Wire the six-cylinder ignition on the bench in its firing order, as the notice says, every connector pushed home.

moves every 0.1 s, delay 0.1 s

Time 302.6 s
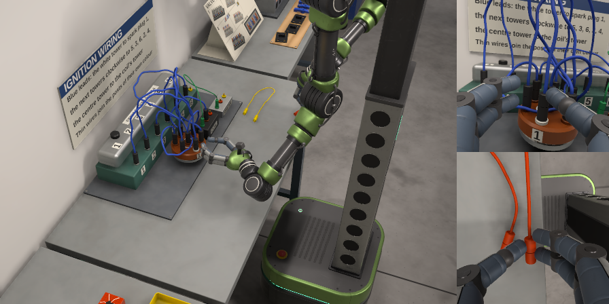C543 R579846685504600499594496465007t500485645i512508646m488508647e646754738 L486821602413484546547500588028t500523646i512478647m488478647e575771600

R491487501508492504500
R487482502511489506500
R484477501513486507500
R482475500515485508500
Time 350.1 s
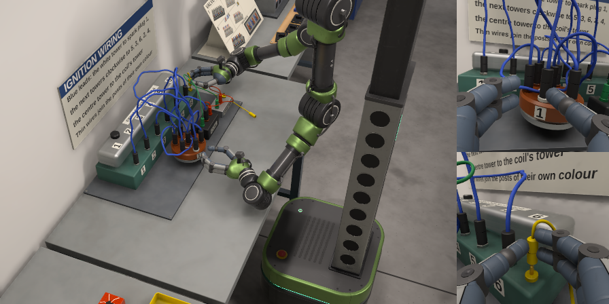C543 R468826701405498468468489594006t500487645i512510646m488510647e581776709 L486831602413484546547500588028t500523646i512478647m488478647e575781600

R501507500
R501506500
R501506500
hold
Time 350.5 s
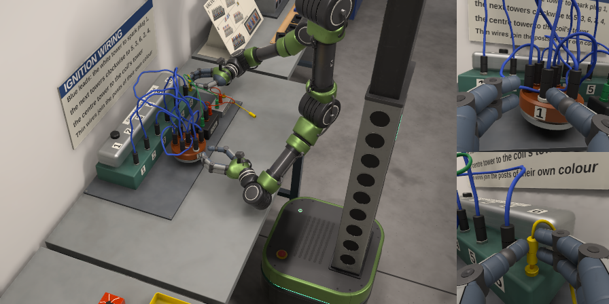C543 R468829701405498468468490594006t500487645i512510647m488510647e579775710 L486831602413484546547500588028t500523646i512478647m488478647e575781600

hold
hold
hold
R502503500
R502506500
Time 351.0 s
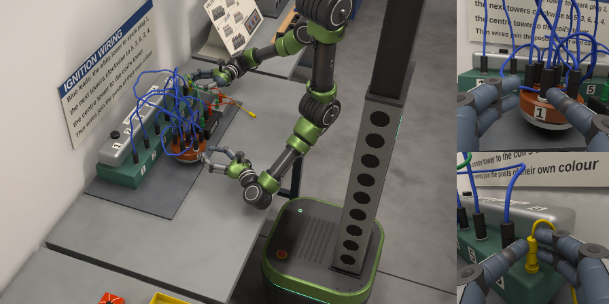C543 R468830701405498468468490594006t500487645i512510647m488510646e577775710 L486831602413484546547500588028t500523646i512478647m488478647e575781600

R502509500
R502511500t500506498i500495498m500495498
R502511500t500505498i500496498
R502511500
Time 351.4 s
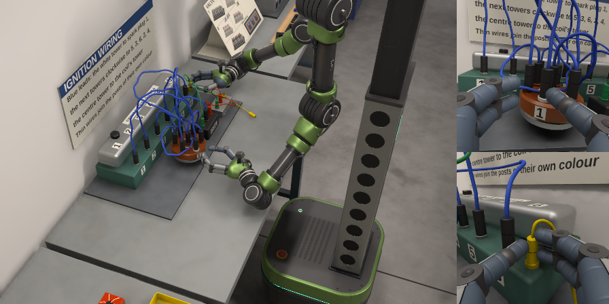C543 R468831701405498468468490594006t500487645i512510647m488510646e575774711 L486831602413484546547500588028t500523646i512478647m488478647e575781600

R503511500t500506498i500495498
Rm500495498
R501501500t500504499i500495498m500496499
R501497499
